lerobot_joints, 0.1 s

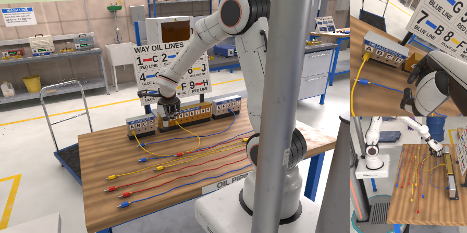R joints -10 14 116 -49 30 59, 638 57 77, -4 4 -100, 92 -39 -5, 3, tips 24 49 154, 25 85 157, 9 62 105, -14 57 94, -31 56 84. Torso joints 530. Base. Camera -312 472 590, 82 -41 -41, -47 -88 -6
{"j1.pos": -9.8, "j2.pos": 13.6, "j3.pos": 115.9, "j4.pos": -48.8, "j5.pos": 30.2, "j6.pos": 58.9, "grip.pos": 2, "thumb_x.pos": 24.3, "thumb_y.pos": 49.2, "thumb_z.pos": 154.5, "index_x.pos": 25.4, "index_y.pos": 84.5, "index_z.pos": 157.1, "middle_x.pos": 8.9, "middle_y.pos": 61.7, "middle_z.pos": 105.1, "ring_x.pos": -14.1, "ring_y.pos": 57.5, "ring_z.pos": 94.4, "little_x.pos": -30.6, "little_y.pos": 55.6, "little_z.pos": 84.2, "t1.pos": 530.0, "forward.pos": 0.0, "left.pos": 0.0, "turn_left.pos": 0.0}

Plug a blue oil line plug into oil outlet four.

{"j1.pos": -12.6, "j2.pos": 16.6, "j3.pos": 114.0, "j4.pos": -41.6, "j5.pos": 25.0, "j6.pos": 50.8, "grip.pos": 2, "thumb_x.pos": 24.4, "thumb_y.pos": 49.3, "thumb_z.pos": 154.7, "index_x.pos": 25.5, "index_y.pos": 84.7, "index_z.pos": 156.6, "middle_x.pos": 8.8, "middle_y.pos": 62.3, "middle_z.pos": 105.1, "ring_x.pos": -14.1, "ring_y.pos": 57.6, "ring_z.pos": 94.3, "little_x.pos": -29.8, "little_y.pos": 55.6, "little_z.pos": 83.9, "t1.pos": 529.9, "forward.pos": 0.1, "left.pos": 0.1, "turn_left.pos": 0.0}
